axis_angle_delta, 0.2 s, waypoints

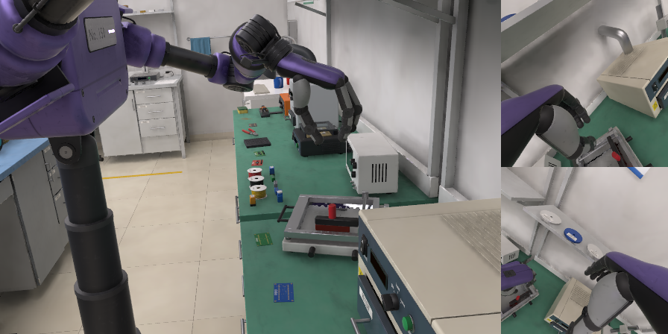R 630 -209 1611, 0 0 -100, 100 0 0, 168, tips 26 -19 216, 37 182 218, 7 183 219, -22 184 213, -49 181 180. L 695 22 1201, 16 -6 -98, -93 32 -17, 40, tips 26 -49 218, 37 -115 220, 7 -115 220, -22 -116 213, -48 -120 191. Camera 441 -1163 1538, 2 94 -33, 100 -5 -7

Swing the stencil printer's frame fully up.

right position: 0.0 -0.1 0.2; rotation: -0.53 0.84 -0.11 0.1
left position: 0.0 0.1 0.2; rotation: 0.51 -0.78 0.37 0.3; gripper: 4.1; thumb: 0.0 0.0 0.0; index: 0.0 0.0 0.0; middle: 0.0 0.0 0.0; ring: 0.0 0.0 0.0; little: 0.0 0.0 0.0
